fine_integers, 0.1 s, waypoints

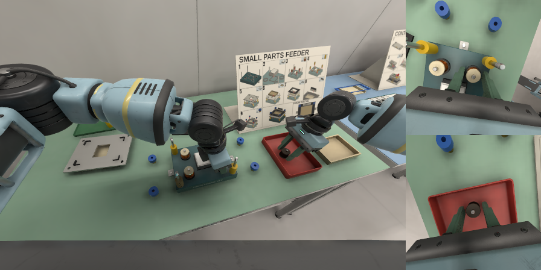R 475 -305 905, -6 24 -97, 97 25 0, 40. L 411 -57 932, 8 -24 -97, -97 -26 -1, 40. Base. Head 0 49. Camera 180 0 1336, 66 0 -75, 0 -100 0
47455,-30512,90513,-17934,-23248,-2315,3976,41129,-5735,93208,23632,-18146,3141,3976,0,0,0,-14,8486

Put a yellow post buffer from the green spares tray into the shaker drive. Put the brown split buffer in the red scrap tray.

47455,-30512,92513,-17875,-23317,-2284,3976,41129,-5735,95208,23635,-18095,3053,3976,-43,-47,8,53,8497
